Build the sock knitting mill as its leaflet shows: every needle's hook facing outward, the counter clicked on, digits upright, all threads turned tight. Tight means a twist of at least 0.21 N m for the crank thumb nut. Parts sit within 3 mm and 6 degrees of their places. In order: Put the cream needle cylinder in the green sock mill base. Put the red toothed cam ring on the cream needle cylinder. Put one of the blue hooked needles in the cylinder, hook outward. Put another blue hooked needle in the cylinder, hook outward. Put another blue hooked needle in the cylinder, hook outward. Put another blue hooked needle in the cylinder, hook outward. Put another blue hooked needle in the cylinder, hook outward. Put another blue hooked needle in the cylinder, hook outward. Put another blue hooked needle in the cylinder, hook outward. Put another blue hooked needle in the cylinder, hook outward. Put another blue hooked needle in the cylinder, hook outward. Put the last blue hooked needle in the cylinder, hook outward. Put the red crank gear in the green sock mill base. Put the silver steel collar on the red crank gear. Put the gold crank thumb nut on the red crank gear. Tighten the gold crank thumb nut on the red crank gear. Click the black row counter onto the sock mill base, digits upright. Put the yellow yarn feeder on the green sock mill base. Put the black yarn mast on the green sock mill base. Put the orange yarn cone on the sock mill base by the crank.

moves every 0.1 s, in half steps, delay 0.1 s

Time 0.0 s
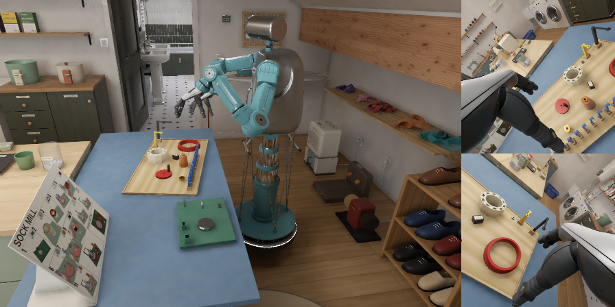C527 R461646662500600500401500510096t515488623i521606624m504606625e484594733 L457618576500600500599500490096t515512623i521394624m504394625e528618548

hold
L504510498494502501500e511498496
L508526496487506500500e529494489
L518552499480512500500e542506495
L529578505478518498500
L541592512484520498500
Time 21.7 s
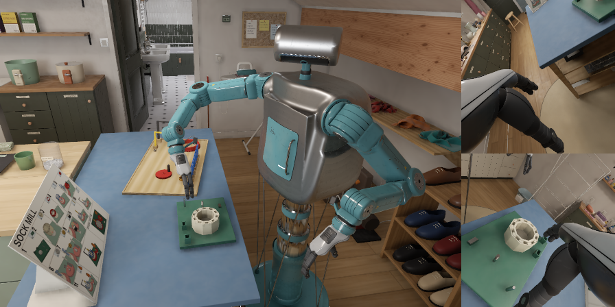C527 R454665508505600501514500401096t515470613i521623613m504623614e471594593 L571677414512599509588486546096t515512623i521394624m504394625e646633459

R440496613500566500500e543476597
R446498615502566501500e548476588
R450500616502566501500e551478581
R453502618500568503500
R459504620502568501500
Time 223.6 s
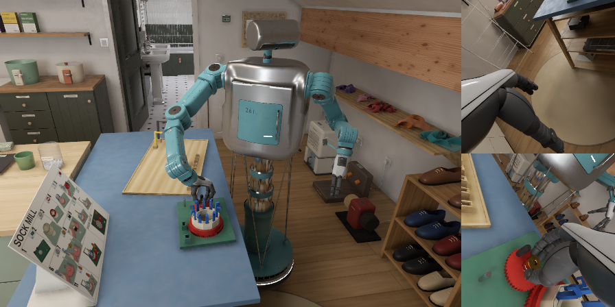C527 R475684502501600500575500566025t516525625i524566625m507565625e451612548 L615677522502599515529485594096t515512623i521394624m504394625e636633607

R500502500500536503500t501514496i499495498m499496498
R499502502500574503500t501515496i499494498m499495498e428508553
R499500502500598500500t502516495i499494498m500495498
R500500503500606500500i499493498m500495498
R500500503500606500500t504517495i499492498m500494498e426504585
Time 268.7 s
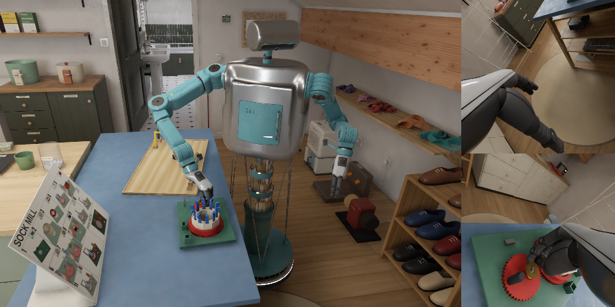C527 R478684501503600499570497429000t508556617i523543620m508559627e424610574 L615677522502599515529485594096t515512623i521394624m504394625e636633607

Rt512520484m496477487
hold
Rt511519485m496477488 L498500499
R498500499500500500500m494478488
Rt510518485
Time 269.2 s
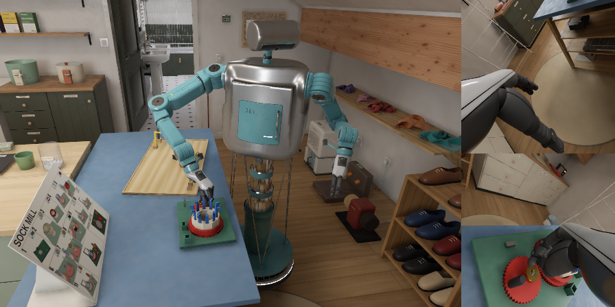C527 R478684501503600499570497429000t510557615i521541619m509559627e424610574 L615677522502599515529486594096t515512623i521394624m504394625e636633607

Rt509516487
R497502500m494478488
R496502502500498503500t508514489i499497498m494479490
R485508506502488507500t506503496i500502500m494485493
R477512510502476507500t504481505i502515504m495501499
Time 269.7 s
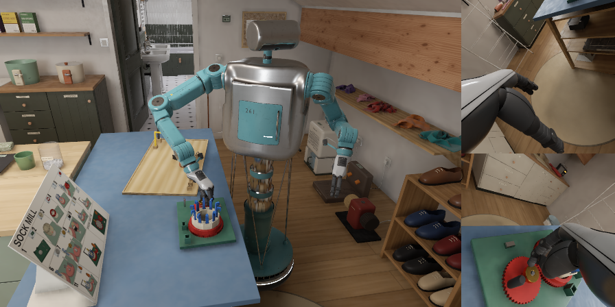C527 R478684501502600499572498431000t512558613i523543620m509559627e424610574 L615677522502599515529486594096t515512623i521394624m504394625e636633607

R477514510503454505500t502468507i501520504m498513501
R482516506502434504500t502469507i502523504m500515501
R490516503500420503500t502479505i501522504
R493514502502408501500t500479507i500514502m500503499
R492514504502400501500t499477509i499503500
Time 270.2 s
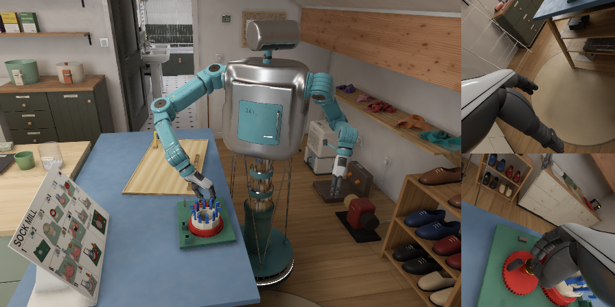C527 R476684502500600500599500485015t518542615i524572625m506572628e431612565 L615677522502599515529486594096t515512623i521394624m504394625e636633607

R490514503502398501500t498474510i500497500m500499499
R490516503502398501500t497483509i500495500m500493499e587494421
R489516501500398503500t497485507i500496500e596490425
R489518501500428503500t496486506i500495500e575496449
R493516499502486501500t497485507i500495500
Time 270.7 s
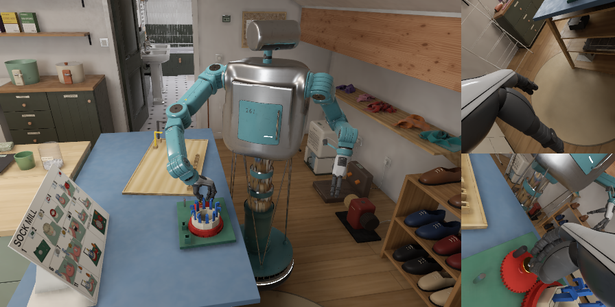C527 R476683502501600500577500564006t518545617i524567625m506565626e450610548 L615677522502599515529486594096t515512623i521394624m504394625e636633607

R493516499500542503500t497483507i500499500m500497499
R493518499499580502500t497490506i499497499m500494498
R492518501499600502500t498497503i499494498m500492496e413514576
R492518501500606500500t498499503i499492498m500493497e416508582
R496516502500604500500t497484506i500500501m500504501e431502578
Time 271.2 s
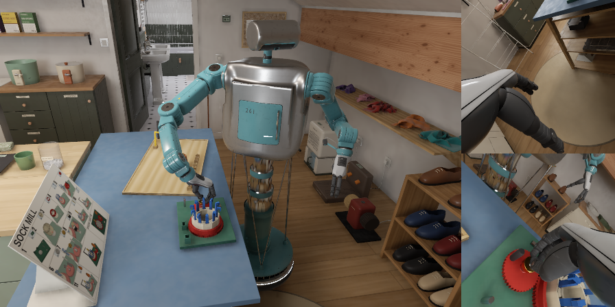C527 R475683502499600500600501492000t519548618i523561624m507560624e433612562 L615677522502599515529486594096t515512623i521394624m504394625e636633607

R498518503500598500500t496480507i500502501m500505502e444496568
R498520503498590499500t495472508i501506502m500508502e458490554
R494520505498574499500t494466507i500507501m500508501
R492520507501554498500t494463506i500505500m500505500
R491522508503512500500t494461504
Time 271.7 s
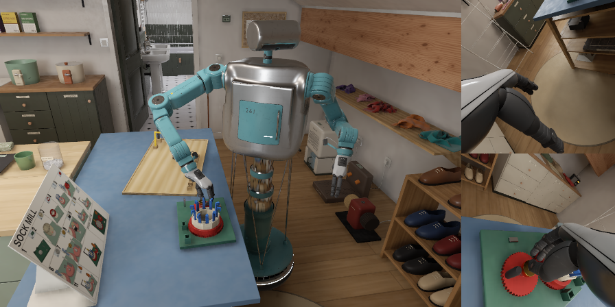C527 R477682501500600499575499434014t517540621i524568626m506569626e423608573 L615677522502599515529486595096t515512623i521394624m504394625e636633607

R487524510503470502500t494460503
R484524510502438504500t495458503
R483524512503420502500t494458503e535534474
R481524511502410501500t494457503e549532457
R478524508502402501500t494456502e561518438
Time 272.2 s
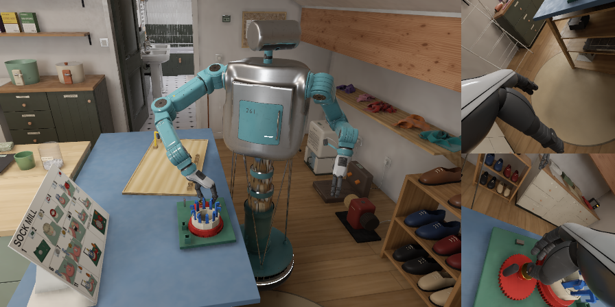C527 R478682502501600500598499483018t517536621i524569626m506569626e430612566 L615677522502599515529486595096t515512623i521394624m504394625e636633607

R476526504500394503500t494455502e576506422
R474526500500392503500t493454501e591500419
R476526499500404503500t496481504i500495500m500494500e593496430
R478526496500426503500t496487504
R498502496501520498500t496489504
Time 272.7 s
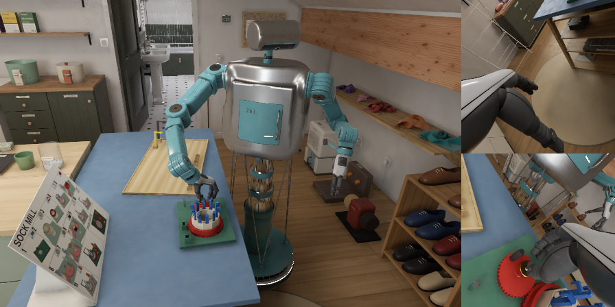C527 R477683503501600501578499563007t519543619i524565626m506564626e450611548 L615677522502599515529486594096t515512623i521394624m504394625e636633607

R507500498501548498500i500498500
R500502500
Rt497492502i500497499m500498499
Ri500498499
R492510497500496500500t496486503i500505500m500505500
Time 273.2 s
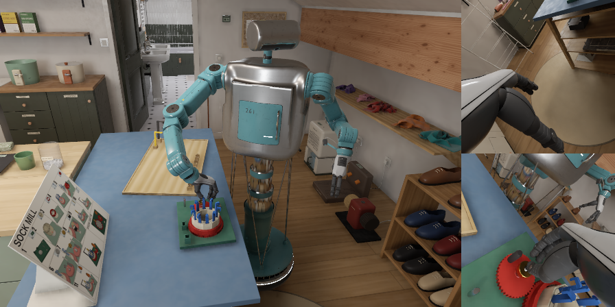C527 R478682503501600501589498546008t519539621i524562625m506562625e444612552 L615677522502599515529486594096t515512623i521394624m504394625e636633607

R484520495499488502500t495482503i500507500m500507500
R481528492498476503500t496491504i500497501m500496501
R482528494498458503500t497491504i500496500m500495500
R487526497498452503500i500495500
R491522498499472502500t497481507m500494500
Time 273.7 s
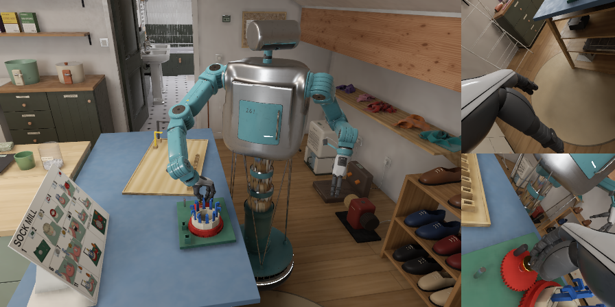C527 R476683502501600500572500569000t519550617i524564626m506561625e453611547 L615677522502599515529486595096t515512623i521394624m504394625e636633607

R493520499499494502500i500498499m500495500
R492520501499504502500m500495500
R490520500499504502500t497490505i499493498m500496497
R490522500500504500500t499504499i498485495m499489493
R492520501500504500500t501517491i496478492m498482489
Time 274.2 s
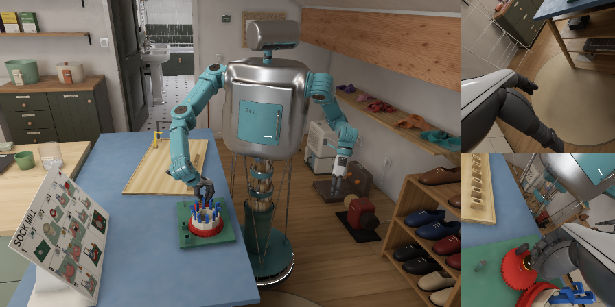C527 R476683502501600500574500568000t519550617i524564625m506557625e453611547 L615677522502599514529486595096t515512623i521394624m504394625e636633607

R492520501499504502500t501518490i496477491
Ri496478491m498483491
Rt500512493
R484514498500500503500
Rt501512494i499477491m500488494
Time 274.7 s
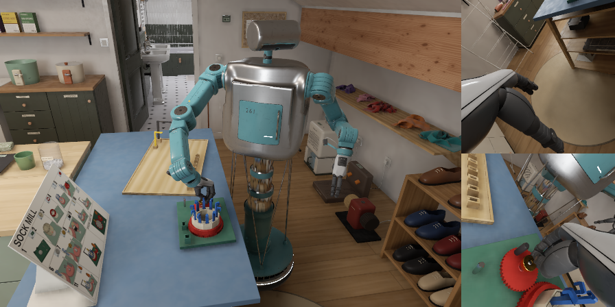C527 R476684502501600500575499567000t518558613i521562625m504545619e453612547 L615677522502599515529486595096t515512623i521394624m504394625e636633607

hold
R487512500499504502500i496475491
R483510499498514503500t501510494m500496499
R480508497499522504500t500509495m500497500
R480508497500518503500i489480492m500496501
